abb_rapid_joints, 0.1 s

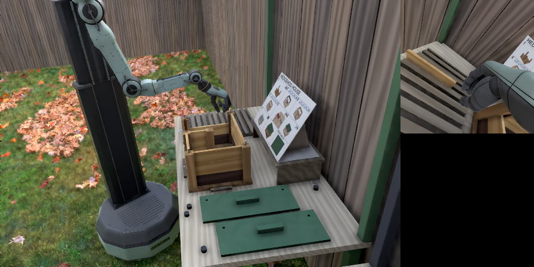R joints -64 10 87 -4 -57 6, 329 530 133, 3 5 -100, 52 85 5, 15, tips 20 39 149, 31 74 150, 8 74 149, -13 48 79. Torso joints 795. Base. Camera 1602 -486 897, -72 48 -49, 60 80 -9
MoveAbsJ [-64.2,9.7,87.0,-4.3,-56.8,6.5], vmax, fine, tool0;
g_MoveTo 15.1;
Set_thumb [19.9,39.3,149.0];
Set_index [31.5,73.6,149.6];
Set_middle [8.4,73.5,149.2];
Set_ring [-13.3,48.4,79.3];
Set_torso [795.2];
Set_base [0.0,0.0,0.0];

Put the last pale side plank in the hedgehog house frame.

MoveAbsJ [-69.4,14.3,78.0,-8.8,-52.6,13.5], vmax, fine, tool0;
Set_thumb [19.9,39.4,149.0];
Set_index [31.5,73.8,149.7];
Set_middle [8.4,73.4,149.3];
Set_ring [-13.3,48.4,79.4];
